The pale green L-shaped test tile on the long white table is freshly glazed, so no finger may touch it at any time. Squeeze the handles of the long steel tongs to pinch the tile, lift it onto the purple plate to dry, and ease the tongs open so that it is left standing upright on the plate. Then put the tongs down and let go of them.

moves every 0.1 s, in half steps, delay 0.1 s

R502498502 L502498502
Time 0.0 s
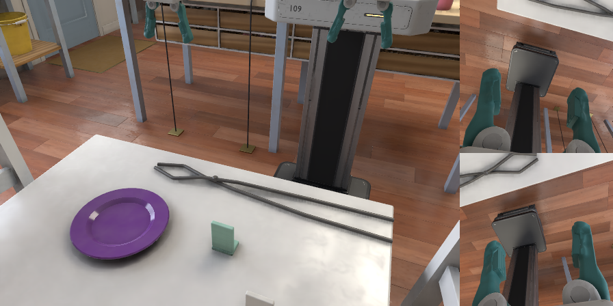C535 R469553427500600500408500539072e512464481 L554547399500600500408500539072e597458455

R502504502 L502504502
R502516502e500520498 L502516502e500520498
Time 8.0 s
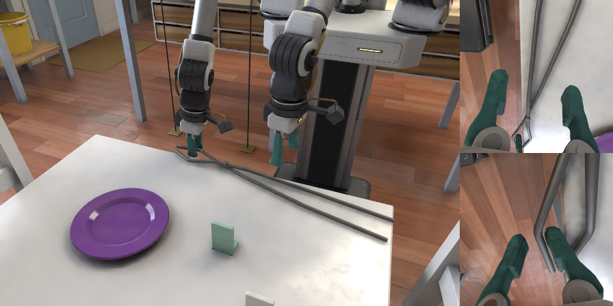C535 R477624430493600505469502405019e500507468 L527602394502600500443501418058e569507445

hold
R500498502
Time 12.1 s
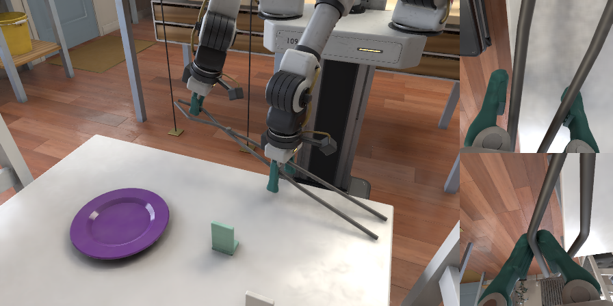C535 R478598433471595514466504406000e517489473 L526619394502600501441502419058e566519442

L502500502
hold
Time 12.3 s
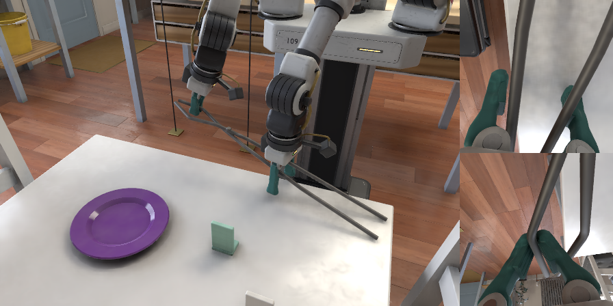C535 R478598433471595514466504406000e517489473 L526620394502600501442501419058e566519442

L502498502500500500460
hold
hold
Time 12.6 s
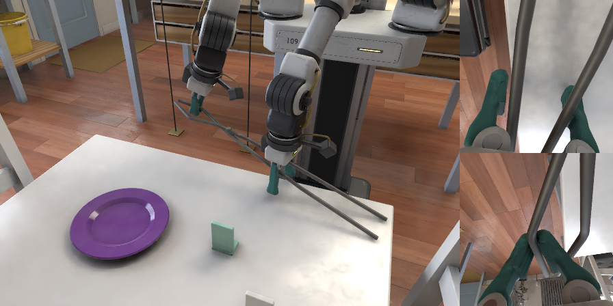C535 R478598433471595514466504406000e517489473 L526620394502600501442502419058e566519442

hold
hold
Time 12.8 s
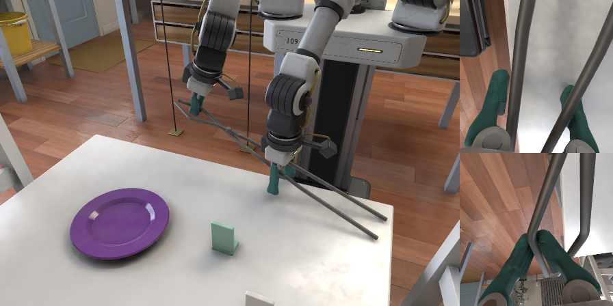C535 R478598433471595514466504406000e517489473 L526620394502600501442502419023e566519442

hold
hold
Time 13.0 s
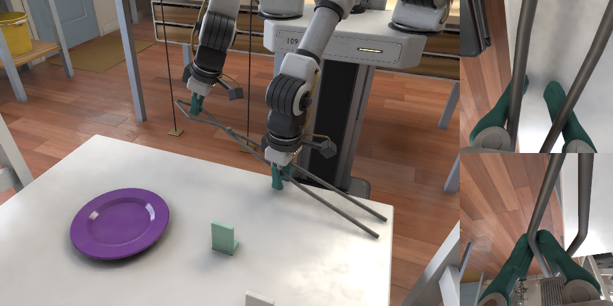C535 R478598433471595514466504406000e517489473 L526620394502600501442502419018e566520442

hold
L502494502
L504490499498498498500
L504484499495498497500
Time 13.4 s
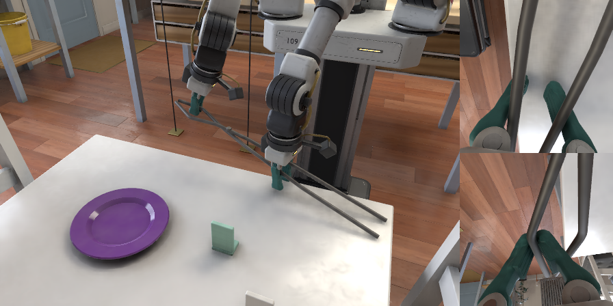C535 R478598433471595514466504406000e517489473 L526619394502600500442502419018e566519442

L505478497493500495500
L505480497493500497500
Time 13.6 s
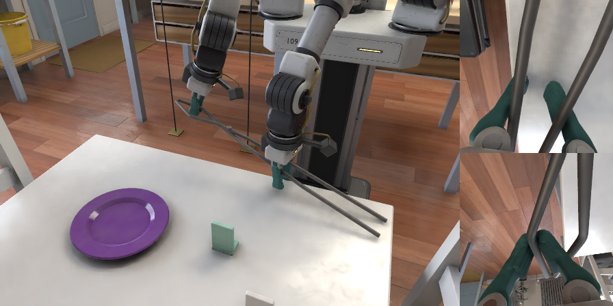C535 R478598433471595515466504406000e517489473 L527618394503600499442501418018e566518443

L504486499
hold
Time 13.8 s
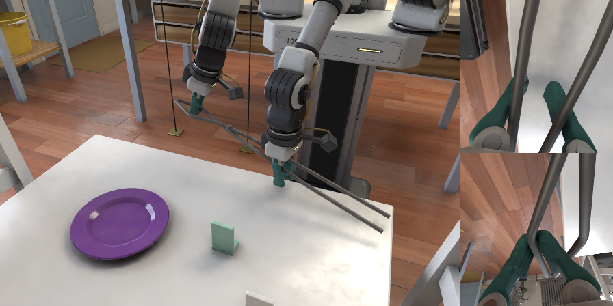C535 R478598433471595514466504406000e517489473 L527617394504600497442500418018e566517444

hold
hold
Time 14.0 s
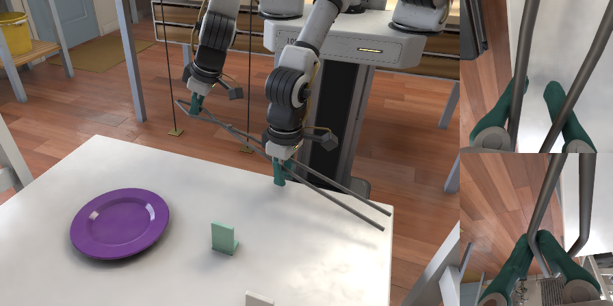C535 R478598433471595514466504406000e517489473 L527617394504600497442500418018e566517444

R503504504495502497500 L502494502497500496500
R504512507493504495500 L504492499494502493500
R513518524490512492500 L500492500492512491500
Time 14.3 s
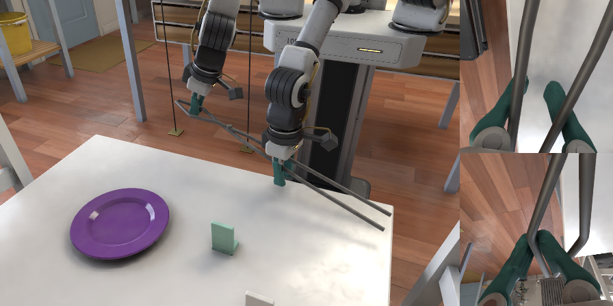C535 R479599434473595513465502406000e516489473 L527616393506600495442500419018e565517444

R524520538490520490500 L498490498490522492500
R535520548488528490500 L496490501488528492500
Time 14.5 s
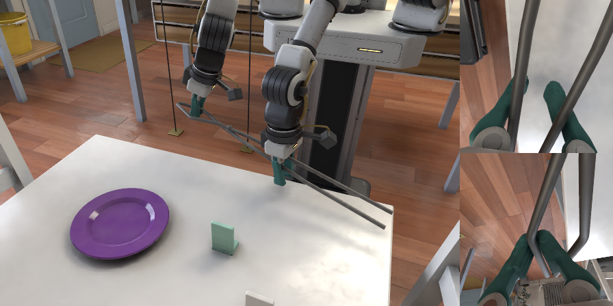C535 R480601436476596511461501408000e515488474 L527616393508599493438500422018e564517446

R542518553490530490500 L496490501491530494500
R546516552490532492500 L494492501491532494500
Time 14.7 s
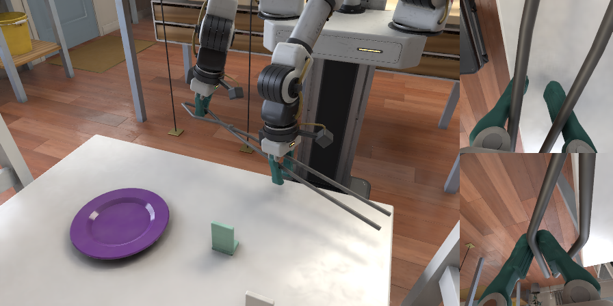C535 R485604442481598508449498414000e515487476 L526615393510599487428498430018e563517447

R549514549490534492500 L494492499491532496500
R552512544491534494500 L492492500493534495500
